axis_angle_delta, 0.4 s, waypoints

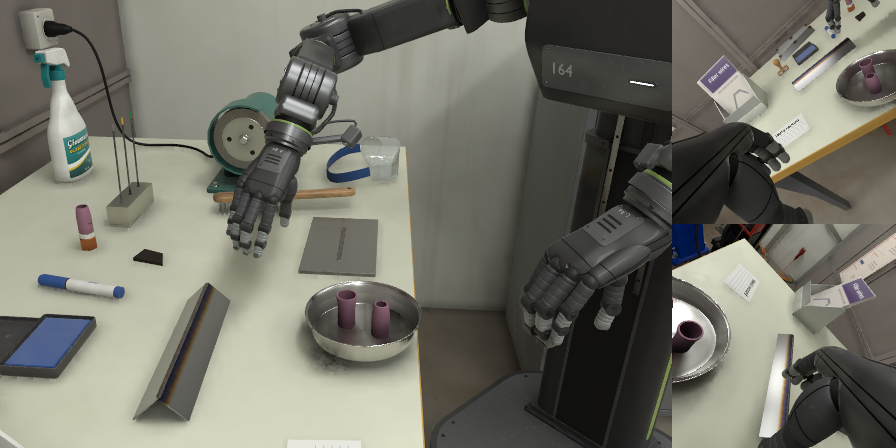R 544 -210 113, 7 -13 -99, 88 48 -1, 79, tips 12 -7 104, 18 84 106, 3 86 105, -11 86 102, -23 84 88. L 488 192 161, 0 0 -100, -85 53 0, 49, tips 13 -8 105, 18 -70 105, 3 -70 105, -10 -71 102, -23 -73 92. Camera 955 409 479, -59 -69 -43, -76 65 1

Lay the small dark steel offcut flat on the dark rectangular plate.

right position: 4.9 -16.1 -0.8; rotation: -0.86 -0.49 -0.17 11.6; gripper: 7.9; thumb: 0.0 0.0 0.0; index: 0.0 0.1 0.0; middle: 0.0 0.0 0.0; ring: 0.0 0.0 0.0; little: 0.0 0.1 -0.1
left position: 0.0 0.0 0.0; gripper: 4.9; thumb: 0.0 0.1 0.0; index: 0.0 -0.1 0.0; ring: 0.0 0.0 0.0; little: 0.0 0.0 0.0
